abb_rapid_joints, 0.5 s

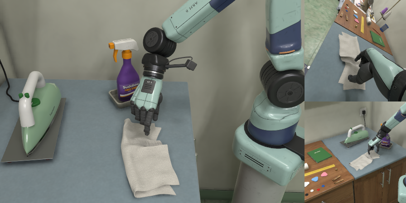R joints -44 14 -3 120 -129 -49 67, 233 334 58, 0 0 -100, -46 89 0, 35, tips 15 12 125, 15 81 126, 6 43 74, -10 40 66, -21 39 60. Camera -288 812 635, 60 -56 -57, -68 -73 0
MoveAbsJ [-43.8,14.3,-3.3,119.7,-128.6,-49.5,67.4], vmax, fine, tool0;
g_MoveTo 35.0;
Set_thumb [14.7,12.3,124.6];
Set_index [14.9,81.4,125.7];
Set_middle [6.5,43.1,74.3];
Set_ring [-9.9,40.0,65.8];
Set_little [-21.4,38.9,59.9];

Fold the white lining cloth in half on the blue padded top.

MoveAbsJ [-44.1,10.1,-4.0,126.9,-117.5,-34.7,75.7], vmax, fine, tool0;
g_MoveTo 35.4;
Set_thumb [14.8,11.9,124.7];
Set_index [15.0,81.6,125.8];
Set_middle [6.5,43.1,74.4];
Set_ring [-9.9,39.9,65.8];
Set_little [-20.7,39.1,59.3];
